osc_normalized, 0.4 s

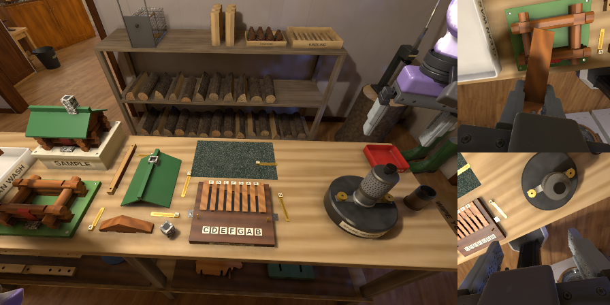R 482 -298 1209, 0 0 -100, -22 -97 0, 94. L 387 684 1125, 0 0 -100, -27 -96 0, 27. Base. Camera 130 9 1488, 68 7 -73, 10 -100 0

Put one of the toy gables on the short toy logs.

[-0.005, -0.008, 0.001, 0.000, 0.000, 0.000, -1.00, 0.008, -0.004, 0.001, -0.001, -0.001, -0.007, 0.62, 0.000, 0.000, 0.090]
